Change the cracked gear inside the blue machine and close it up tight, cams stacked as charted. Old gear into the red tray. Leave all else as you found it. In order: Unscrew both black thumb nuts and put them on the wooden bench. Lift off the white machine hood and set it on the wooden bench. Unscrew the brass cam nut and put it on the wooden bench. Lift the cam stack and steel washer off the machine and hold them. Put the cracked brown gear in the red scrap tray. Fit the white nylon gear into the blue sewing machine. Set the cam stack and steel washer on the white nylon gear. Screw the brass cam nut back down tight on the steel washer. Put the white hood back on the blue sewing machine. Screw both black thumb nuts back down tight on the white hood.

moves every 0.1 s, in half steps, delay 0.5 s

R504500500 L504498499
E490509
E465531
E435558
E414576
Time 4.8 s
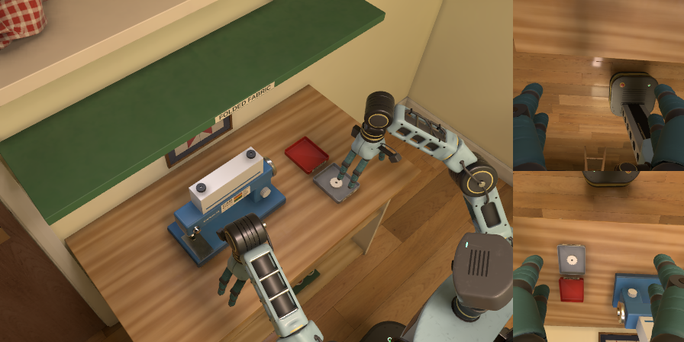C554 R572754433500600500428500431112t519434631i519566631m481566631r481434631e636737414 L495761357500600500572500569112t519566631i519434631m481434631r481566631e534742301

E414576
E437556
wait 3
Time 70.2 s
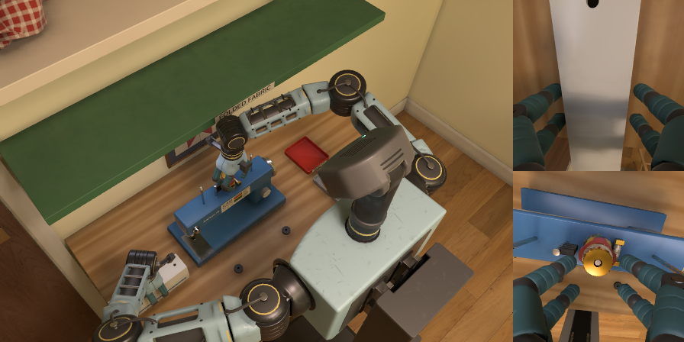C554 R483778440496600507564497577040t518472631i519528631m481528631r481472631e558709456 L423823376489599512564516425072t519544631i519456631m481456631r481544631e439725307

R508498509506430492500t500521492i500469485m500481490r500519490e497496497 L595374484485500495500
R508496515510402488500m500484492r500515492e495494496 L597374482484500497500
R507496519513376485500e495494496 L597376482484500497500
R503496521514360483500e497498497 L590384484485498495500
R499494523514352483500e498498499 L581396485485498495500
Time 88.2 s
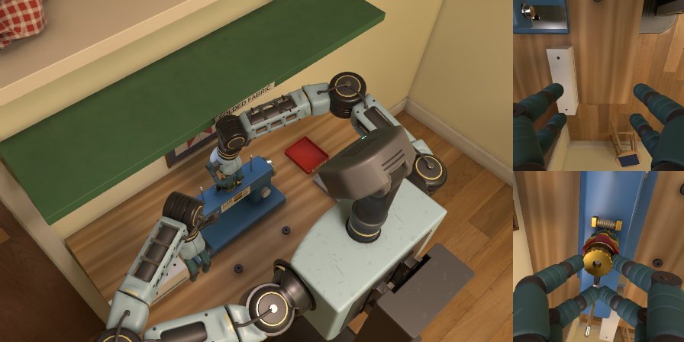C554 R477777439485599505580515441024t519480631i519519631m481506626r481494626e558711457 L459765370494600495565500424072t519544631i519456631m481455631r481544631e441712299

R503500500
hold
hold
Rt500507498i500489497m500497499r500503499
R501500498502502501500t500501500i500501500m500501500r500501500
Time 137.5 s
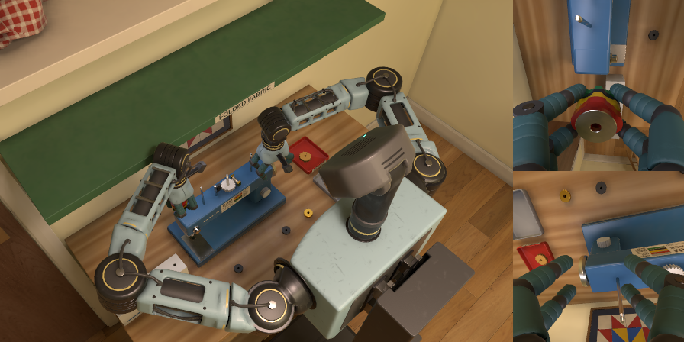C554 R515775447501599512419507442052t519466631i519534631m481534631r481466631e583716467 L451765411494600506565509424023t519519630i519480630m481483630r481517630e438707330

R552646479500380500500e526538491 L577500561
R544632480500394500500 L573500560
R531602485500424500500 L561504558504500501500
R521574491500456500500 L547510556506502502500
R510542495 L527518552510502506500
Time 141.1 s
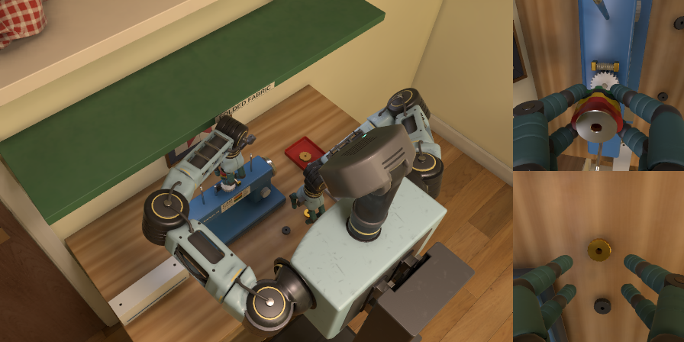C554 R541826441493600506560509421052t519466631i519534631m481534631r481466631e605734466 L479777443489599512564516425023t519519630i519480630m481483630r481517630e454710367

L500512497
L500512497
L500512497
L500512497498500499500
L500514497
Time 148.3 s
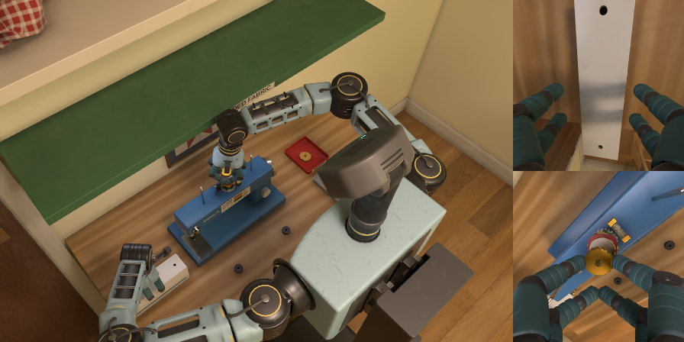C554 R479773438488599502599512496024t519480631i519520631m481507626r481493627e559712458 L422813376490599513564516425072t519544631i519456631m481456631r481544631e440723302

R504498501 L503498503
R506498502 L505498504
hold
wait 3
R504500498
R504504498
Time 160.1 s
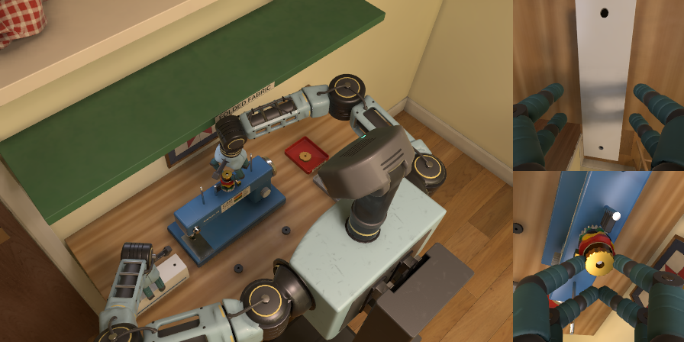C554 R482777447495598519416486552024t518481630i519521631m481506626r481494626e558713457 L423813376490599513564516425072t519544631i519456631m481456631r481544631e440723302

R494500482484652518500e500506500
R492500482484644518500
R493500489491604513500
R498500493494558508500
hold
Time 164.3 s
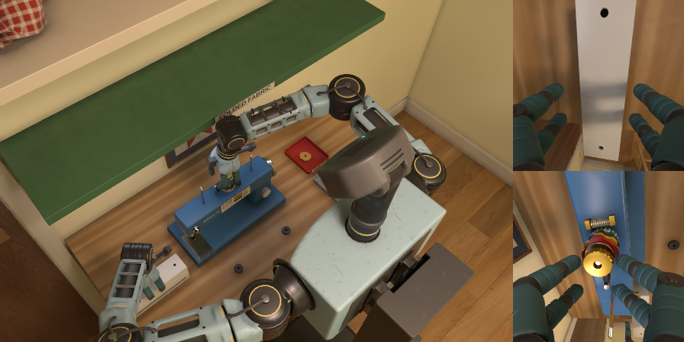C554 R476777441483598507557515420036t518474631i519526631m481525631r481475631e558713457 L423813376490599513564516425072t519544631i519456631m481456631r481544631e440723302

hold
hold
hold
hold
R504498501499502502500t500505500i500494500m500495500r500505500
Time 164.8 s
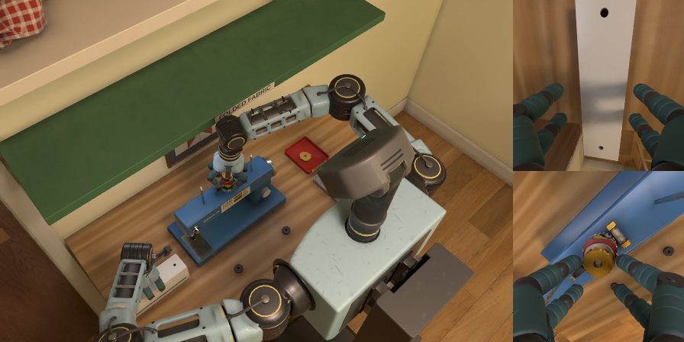C554 R480778439490599504599509506036t518474631i519526631m481525631r481475631e558713457 L423813376490599513564516425072t519544631i519456631m481456631r481544631e440723302

R504498501499504502500
R503498500499508502500t500505500i500494500r500505500
R501498498499512502500t500505500i500494500m500496500r500505500
R498498499496530505500t500502499i500496498m500497499r500503499
R496498499494554508500t500507498i500488496m500490497r500509497
R490498502491588511500t500511496i500481493m500484494r500515494
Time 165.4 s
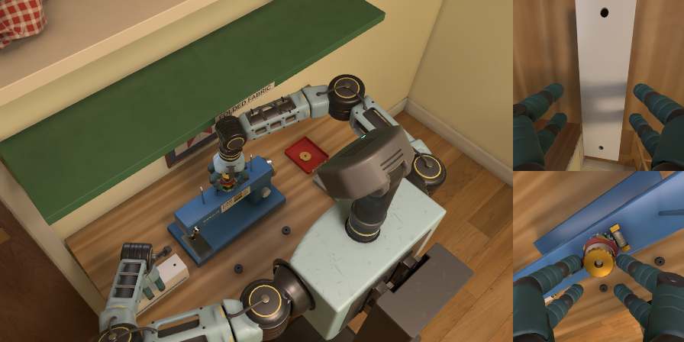C554 R480778439492600504598508516034t518475631i519525631m481525631r481475631e558713457 L423813376490599513564516425072t519544631i519456631m481456631r481544631e440723302

R486496504488618514500t500513495i500479492m500484494r500516494e498500499
R485496508486638517500t500514495i500479492m500488495r500512495e498496499
R485494511486646520500t500514495i500479492m500494498e498494499
R489494517486650520500e498494499
R492494519486650520500e497494497
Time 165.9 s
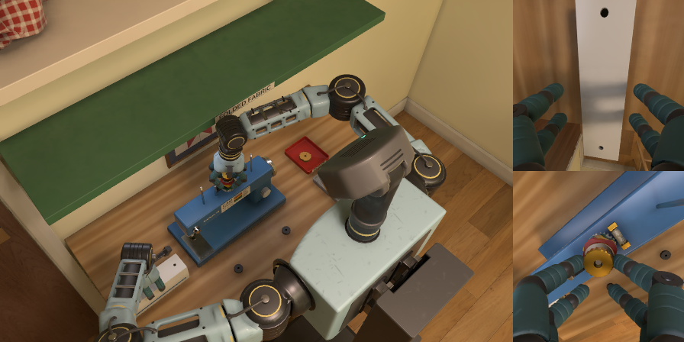C554 R480778439490599504599510501026t518479631i519521631m481517630r481483630e559714457 L423813376490599513564516425072t519544631i519456631m481456631r481544631e440723302

R497494521484650518500e498496499
R502494523484652518500e497494497
R506496524484652518500
R510496522486652520500
R516496519486650520500
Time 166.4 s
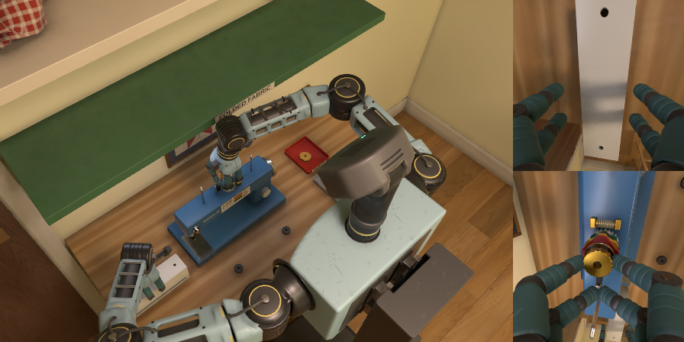C554 R476777440484598507560516422024t518480631i519520631m481506626r481494626e559713457 L423813376490599513564516425072t519544631i519456631m481456631r481544631e440723302

R518496516486650520500e498498499
R522498511484650518500e497496497
R523498507484652518500
R524500502484652518500
R525500498484652518500
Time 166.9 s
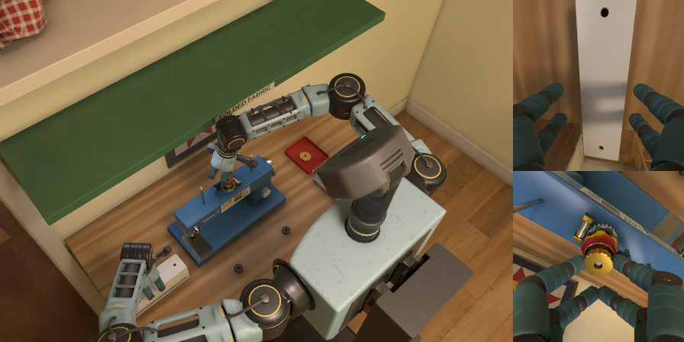C554 R475777445483597515459507409024t518481630i519520631m481506627r481494626e558712457 L423813376490599513564516425072t519544631i519456631m481456631r481544631e440723302

R524502494486650520500i500477491e500506500
R522502490486650520500e500504500
R520502486486650520500e500502500
R517502483485652521500e497508500
R513502482483652520500e503510503
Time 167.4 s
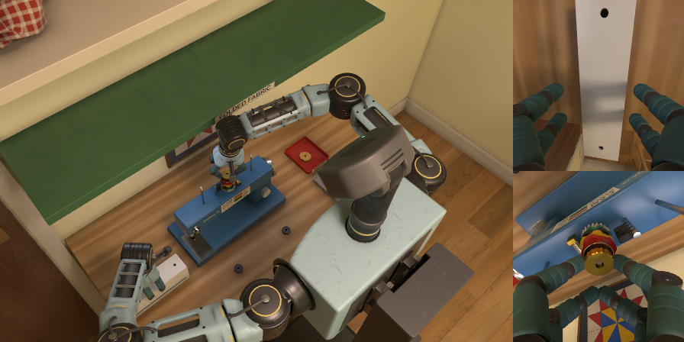C554 R479777448490597520401491491023t518481630i519521631m481506627r481494626e558712457 L423813376490599513564516425072t519544631i519456631m481456631r481544631e440723302

R507502480484652518500e500510500
R503502479484652518500
R500502479484652518500
R496500480486652520500
R492500482486644517500e500508500
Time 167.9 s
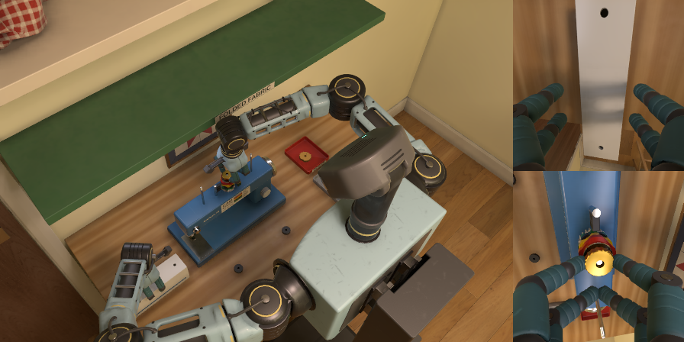C554 R483777445497599517445484582024t518481630i519521632m481506627r481494626e558713457 L423813376490599513564516425072t519544631i519456631m481456631r481544631e440723302

R493500489490604512500
R498498493494558508500
hold
hold
hold
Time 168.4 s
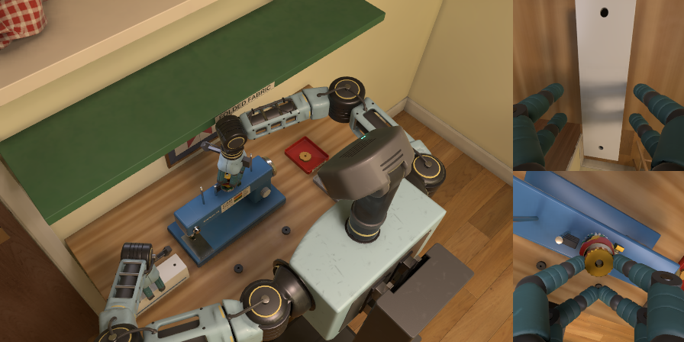C554 R483778441497600508547494588023t518481630i519520632m481506627r481494626e559716458 L423813376490599513564516425072t519544631i519456631m481456631r481544631e440723302

hold
R503500500t500507498i500489496m500497499r500503499
R503500500500496500500t500501500i500501500m500499500r500499500
R504500501500494500500t500498500i500502500m500502500r500498500
R504500501501486498500t500496500i500504500m500504500r500496500
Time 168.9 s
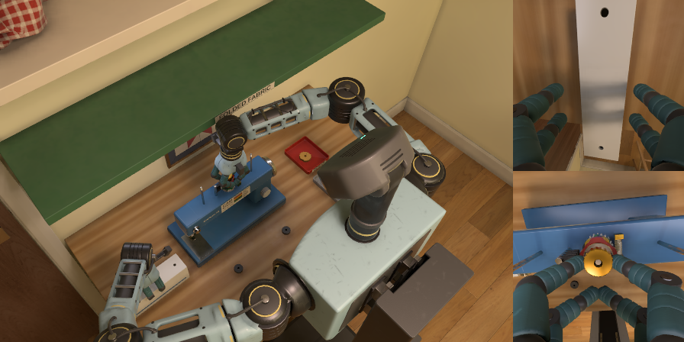C554 R482778439495600505581501558023t518480631i519520631m481506627r481494626e559716458 L423813376490599513564516425072t519544631i519456631m481456631r481544631e440723302

R507500504503470497500t500494500i500505500m500512502r500490502
R509500505505446494500t500494500m500514503r500487503
R512498510509412489500t500499500i500502500m500513503r500488503
R511498515513382488500m500509502r500491502e497488497
R510496519516362485500r500494502
R506496521516354482500m500503501
R503496521516352482500m500502501
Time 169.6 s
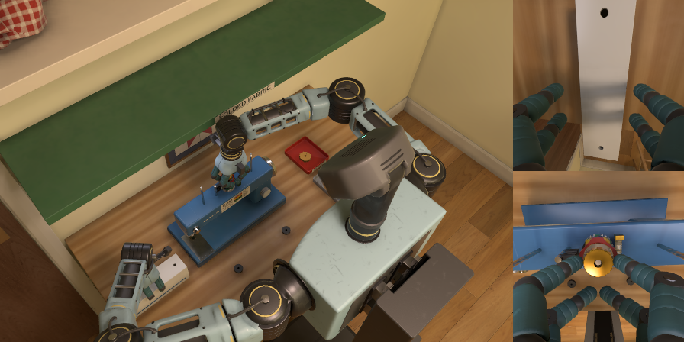C554 R482778440495600505577500564032t518476631i519524631m481511627r481489627e559716458 L423813376490599513564516425072t519544631i519456631m481456631r481544631e440723302

R499494520516350482500e497490497
R494494519516350482500r500499500e497490497
R490494518516350482500e495486496
R487496515516350482500
R485496511516348482500
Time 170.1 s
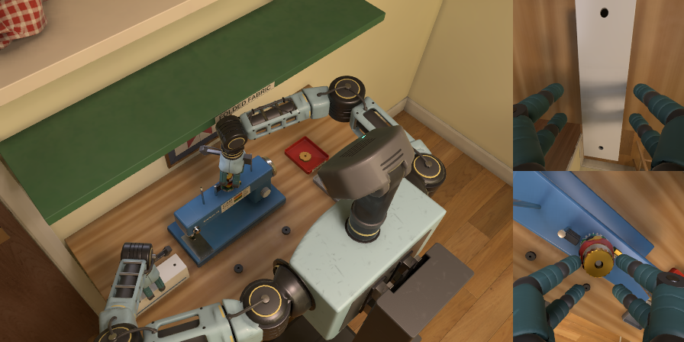C554 R484778443498599511509489599035t518475631i519526631m481524630r481476631e559715457 L423813376490599513564516425072t519544631i519456631m481456631r481544631e440723302

R482496506516348482500
R482496500517350483500e498496499
R481498494517350483500e497494497
R481498492517350483500e497494497
R485500487516350482500
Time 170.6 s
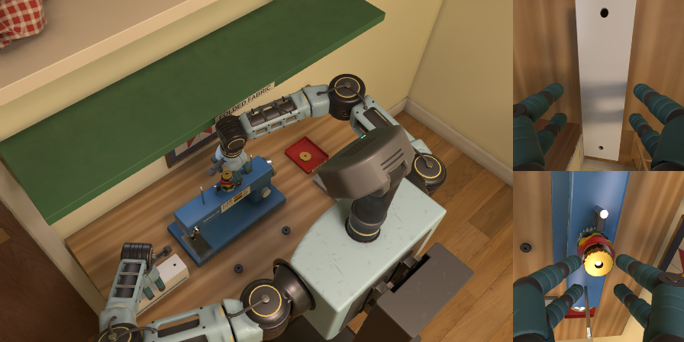C554 R482777447495598519418485555035t518475631i519526631m481525631r481475631e558713457 L423813376490599513564516425072t519544631i519456631m481456631r481544631e440723302

R487500484516350482500
R493500481516350482500
R497500479516348482500e500504500
R501500477516348482500e498500499
R505500478516348482500e498500499
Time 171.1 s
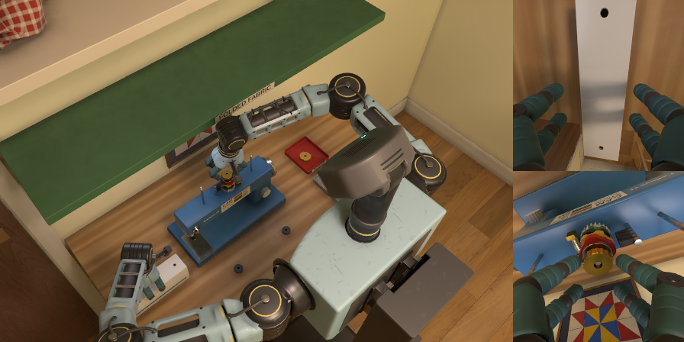C554 R477777447486597519411497454035t518475631i519526631m481525631r481474631e558712457 L423813376490599513564516425072t519544631i519456631m481456631r481544631e440723302

R510500479516350482500e500504500
R513502482514350483500e502508501
R517502483514350483500e502508501
R522504487516350482500e500506500
R523504491516348482500e498502499
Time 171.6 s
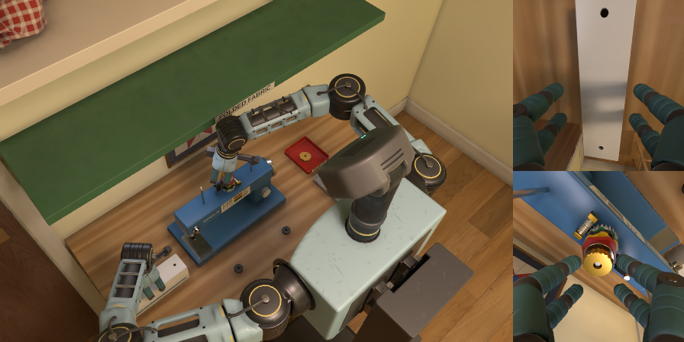C554 R475777443482598512497512401035t518475631i519526631m481525631r481474631e559713457 L423813376490599513564516425072t519544631i519456631m481456631r481544631e440723302

R524502494514356483500e498500499
R518500497510396488500
R511500499505442494500
hold
hold
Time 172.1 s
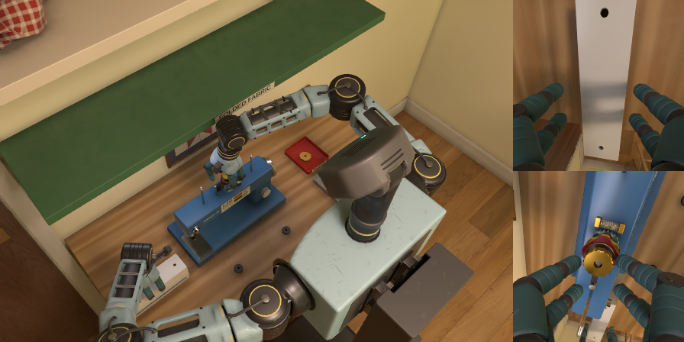C554 R477777439486599505586515451035t518475631i519526631m481525631r481474631e559713457 L423813376490599513564516425072t519544631i519456631m481456631r481544631e440723302

hold
hold
Rt501505500i500494500m500495500r500505500
R504498498502502501500
R503498500502506501500t500505500i500494500m500495500r500505500
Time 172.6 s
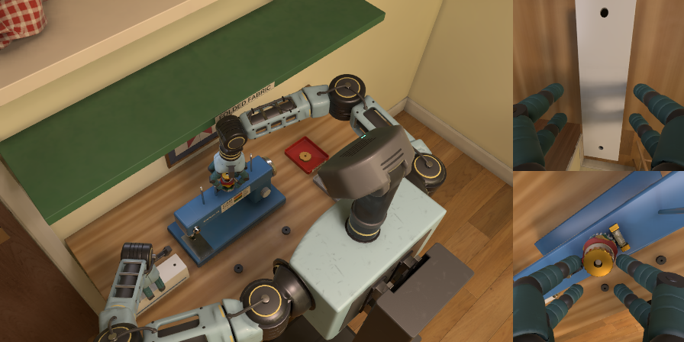C554 R480778439491600503598508515035t518475631i519526631m481525631r481474631e559713457 L423813376490599513564516425072t519544631i519456631m481456631r481544631e440723302

R501498498499512502500t500505500i500495500m500495500r500505500
R498498499497530503500t500503499i500495498m500496499r500503499
R496498499495554506500t500507497i500487495m500490496r500510496
R490498502491588511500t500512495i500480492m500484493r500516493
R486496504487618515500t500513495i500480492m500485493r500516494e498498499
R485494508484638518500t500514496i500479492m500489496e500498500
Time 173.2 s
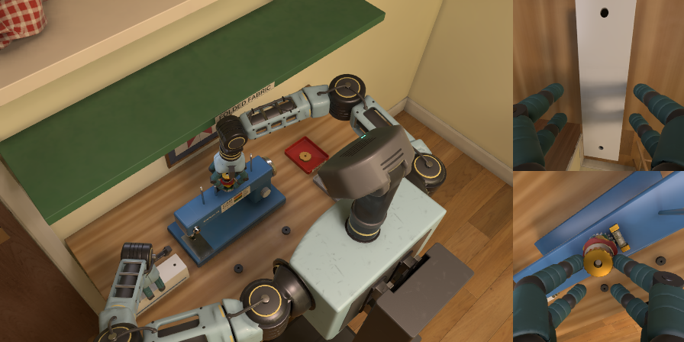C554 R480778439491599504598509515027t519479631i519522632m481521631r481479631e559713457 L423813376490599513564516425072t519544631i519456631m481456631r481544631e440723302

R487494512486648520500m500495498r500505498e498494499
R489494517486650520500e498494499
R492494519486650520500m500495498e497494497
R496494520484650518500e497496497
R502496523483652520500e498496499
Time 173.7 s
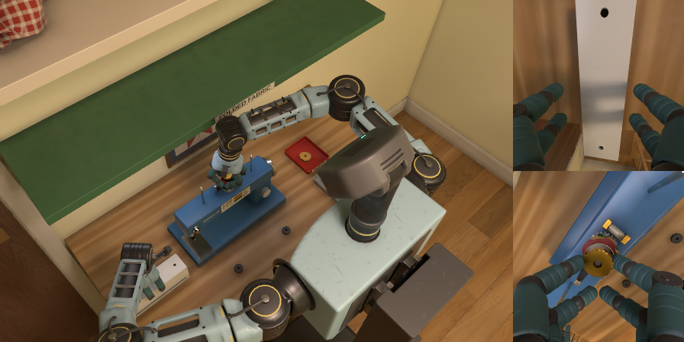C554 R478778439487599504592514463024t518480631i519520631m481506626r481494626e559714457 L423813376490599513564516425072t519544631i519456631m481456631r481544631e440723302

R507496522485652521500
R512496520486652520500
R516496519484650518500
R518498516484650518500e497498497
R521500513484650518500e497498497
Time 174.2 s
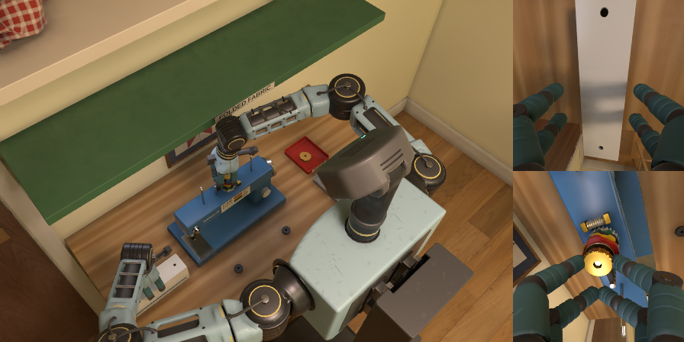C554 R475777442482598510522514403024t518480631i519520631m481506626r481494626e558713457 L423813376490599513564516425072t519544631i519456631m481456631r481544631e440723302

R523500507484652518500e497500497
R524500502484652518500e498504499
R525502498483652520500e502506501
R524502494485652521500e502506501
R522502490486652520500e500506500
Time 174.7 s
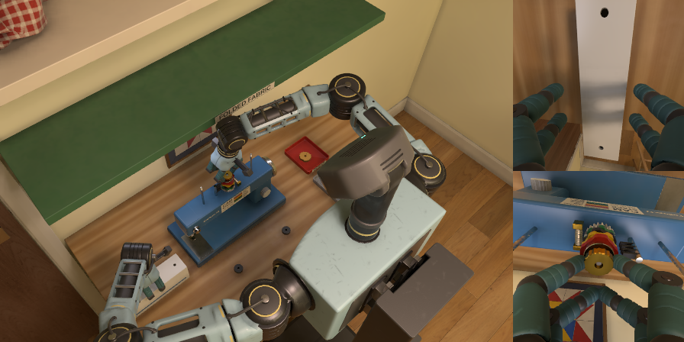C554 R477777447485597518425500434023t518481631i519520631m481506626r481494626e559713457 L423813376490599513564516425072t519544631i519456631m481456631r481544631e440723302

R519502487486650520500e496508499
R516502485484650518500e502510501
R513502482484650518500e502510501
R508502481484652518500
R503502479486652520500
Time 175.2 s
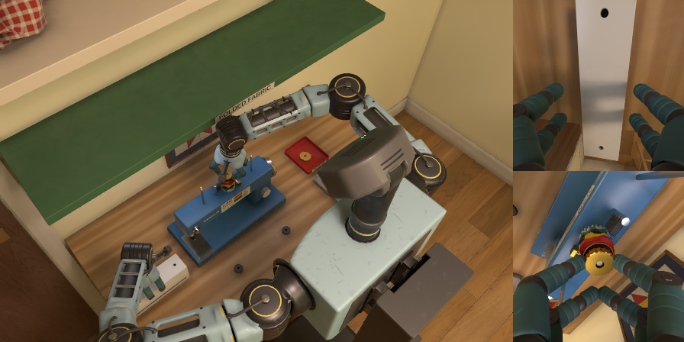C554 R481777447493598520407487533024t518481631i519521631m481506626r481494626e559713457 L423813376490599513564516425072t519544631i519456631m481456631r481544631e440723302

R500502479486652520500
R496500480486652520500e502510501
R492500482484644518500t500512496i499478491e500504500
R495500488488604514500i499479492e496502499
R498498493494558508500i499479492
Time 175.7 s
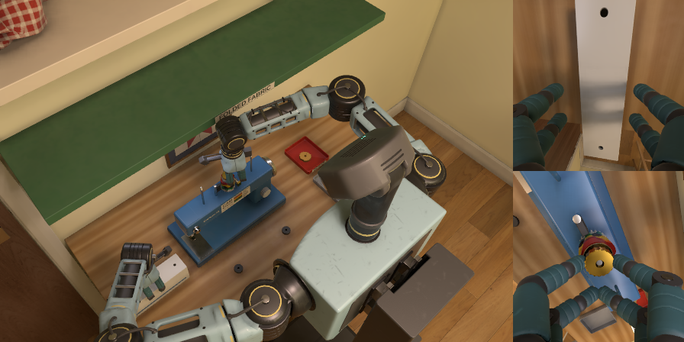C554 R484778444499599513485487598024t518481631i519521631m481506626r481494626e558714457 L423813376490599513564516425072t519544631i519456631m481456631r481544631e440723302

R501498496497524503500t501513495i499479492
Ri499480492
Ri499480492
Rt500513495i498480492
Ri499480492
